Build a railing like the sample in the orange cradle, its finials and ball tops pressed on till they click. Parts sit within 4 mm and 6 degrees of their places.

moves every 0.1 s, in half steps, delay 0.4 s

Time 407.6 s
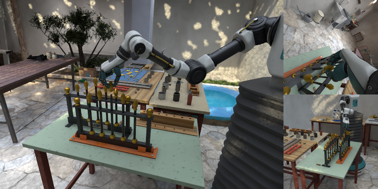C523 R467565431496598521404502473015t515529624i523558625m504561625r490543556l478542551e564549441

hold
R503498497498500499500
R503502497
R504506495496500499500
R504508495496500499500
R504508495496500499500
R505508498
R504508499
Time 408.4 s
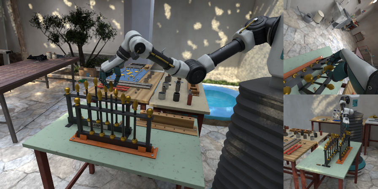C523 R467565431496598520404502473015t515529624i523558625m504561625r490543556l478542551e564549441

R504508499
R503508499
R503508499
R503508499
R503508499t502526490m501483491
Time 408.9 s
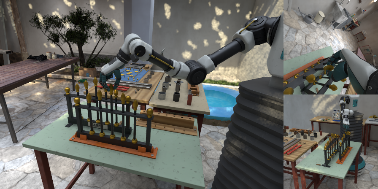C523 R468569430497598518404502473015t515529624i523558625m504561625r490543556l478542551e565550442

R504506499
hold
hold
hold
R503504499
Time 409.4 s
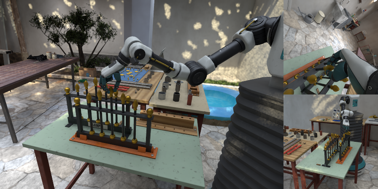C523 R467571430497598518404502473015t515529624i523558625m505561625r490543556l478542551e565551442

R504506499
R504510499
R504512499
R504516501
R504518499
R504522499
R504524499
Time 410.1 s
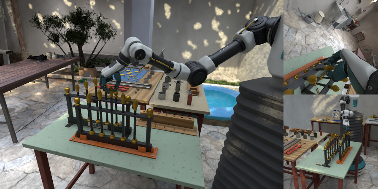C523 R468571430497598517404501473015t514529624i523558625m505560625r490543556l478542551e565551442

R504526499m500485493
R503498499501500498500
Rt504528490m500487494
hold
hold
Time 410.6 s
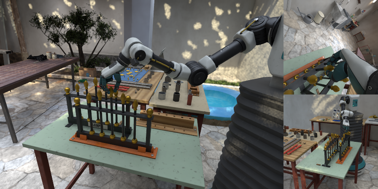C523 R467572430496598517404501473015t514528623i523557625m505560624r490543556l478542551e566551442

hold
hold
R508494501
R508490503
R508490503
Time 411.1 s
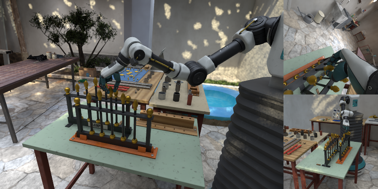C523 R467572430497598518404502473015t514529624i523557625m504560625r490543556l478542551e565551442

hold
hold
hold
hold
R503494499t501514496i499493498m501492497
